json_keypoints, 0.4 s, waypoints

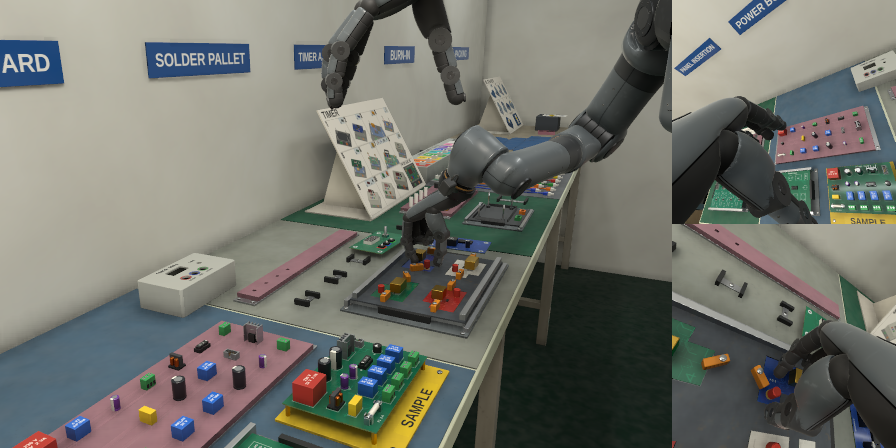R 435 -267 36, -9 5 -99, 73 -68 -10, 16, tips 17 23 124, 25 69 125, 6 43 75, -13 40 67. L 534 139 363, 0 0 -100, -100 0 0, 96, tips 17 13 122, 29 -106 123, 6 -107 125, -18 -107 121. Base. Camera 582 706 401, 2 -96 -30, -100 -2 -1
{"right": {"points": [445.9, -273.9, 155.4, 421.8, -255.2, 38.0, 448.1, -279.6, 34.2], "thumb": [16.6, 23.4, 123.7], "index": [25.5, 68.6, 125.2], "middle": [5.6, 43.5, 74.7], "ring": [-13.1, 40.2, 66.5]}, "left": {"points": [534.1, 139.1, 483.1, 476.0, 139.2, 363.1, 592.0, 139.2, 363.0], "thumb": [16.9, 12.6, 122.0], "index": [29.1, -106.0, 123.5], "middle": [5.6, -106.9, 124.6], "ring": [-18.0, -107.0, 121.0]}, "base": [0.0, 0.0, 0.000]}

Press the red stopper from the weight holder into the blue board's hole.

{"right": {"points": [433.1, -267.7, 175.5, 409.7, -249.4, 57.9, 435.9, -273.8, 54.4], "thumb": [16.8, 23.5, 123.7], "index": [25.3, 68.1, 125.0], "middle": [5.6, 44.0, 74.2], "ring": [-13.1, 40.2, 66.6]}, "left": {"points": [533.4, 139.6, 483.0, 475.3, 139.7, 363.1, 591.3, 139.7, 363.0]}, "base": [0.0, 0.0, -0.001]}
